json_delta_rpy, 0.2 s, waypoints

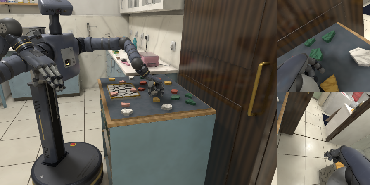R 367 -494 1098, 0 0 -100, 100 0 0, 96, tips 15 -12 123, 21 106 124, 4 106 125, -13 107 122, -28 104 102. L 679 39 891, 11 -17 -98, -89 -45 -2, 36, tips 15 -12 124, 15 -82 126, 6 -44 74, -10 -40 66, -21 -40 59. Base. Camera 869 -1061 1334, -25 90 -36, 96 27 1

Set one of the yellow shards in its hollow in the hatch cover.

{"right": {"position": {"x": 0.2, "y": 0.1, "z": 0.1}}, "left": {"position": {"x": -0.8, "y": -0.5, "z": -15.1}, "rotation": {"roll": 0.0, "pitch": 0.0, "yaw": 0.1}, "grip": 0.31, "thumb": {"thumb_x": 0.0, "thumb_y": -5.0, "thumb_z": 0.0}, "index": {"index_x": 0.0, "index_y": 4.0, "index_z": 0.0}, "middle": {"middle_x": 0.0, "middle_y": 0.0, "middle_z": 0.1}, "ring": {"ring_x": 0.0, "ring_y": 0.0, "ring_z": -0.9}, "little": {"little_x": 0.2, "little_y": 0.0, "little_z": 0.1}}, "base": {"forward": 0.1, "left": 0.0, "turn_left": 0.0}}
